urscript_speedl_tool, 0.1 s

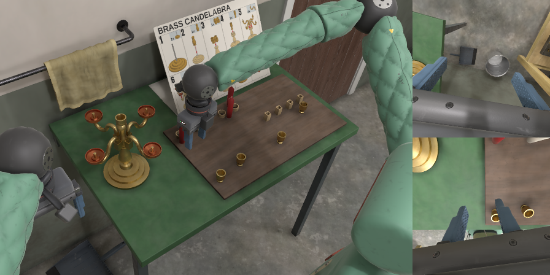R 30 877 796, -1 100 -1, 65 1 76, 46. L -246 719 414, 0 100 0, -79 0 -62, 110. Base. Camera 1019, 5 74 68, 100 -7 0

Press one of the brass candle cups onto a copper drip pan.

speedl(in_tool([-0.186, 0.050, 0.107, -0.01, 0.04, 0.00]), a=5) # right
rq_move(148) # right
speedl(in_tool([0.000, 0.000, 0.000, 0.00, 0.00, 0.00]), a=5) # left
rq_move(0) # left
set_base([0.000, 0.000, 0.00])
